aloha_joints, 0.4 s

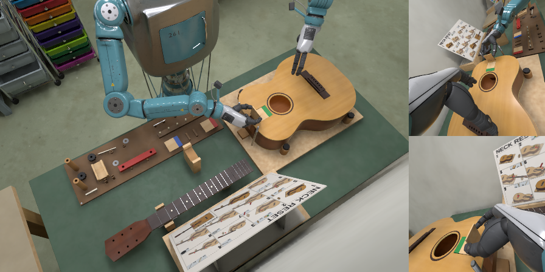R joints 53 25 -65 98 28 -29 99, 536 67 149, 2 90 -43, 100 -2 1, 28, tips 15 18 124, 15 76 125, 6 45 63. L joints 80 76 -63 113 96 -64 -9, 461 303 229, 0 0 -100, -71 71 0, 96, tips 15 12 123, 21 -106 124, 4 -106 125. Torso joints 319. Base. Camera 919 -389 1089, -38 24 -89, 52 85 0
[1.390, 1.320, -1.105, 1.975, 1.667, -1.126, -0.160, 1.00, 0.015, 0.012, 0.123, 0.021, -0.106, 0.124, 0.004, -0.106, 0.125, 0.918, 0.443, -1.129, 1.714, 0.485, -0.515, 1.726, 0.29, 0.015, 0.018, 0.124, 0.015, 0.076, 0.125, 0.006, 0.045, 0.063, 0.319, 0.000, 0.000, 0.000]

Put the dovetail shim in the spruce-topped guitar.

[1.390, 1.320, -1.105, 1.975, 1.667, -1.126, -0.160, 1.00, 0.015, 0.012, 0.123, 0.021, -0.106, 0.124, 0.004, -0.106, 0.125, 0.902, 0.438, -1.131, 1.692, 0.476, -0.491, 1.717, 0.13, 0.017, 0.028, 0.123, 0.016, 0.065, 0.124, 0.006, 0.044, 0.063, 0.319, 0.000, 0.000, 0.000]
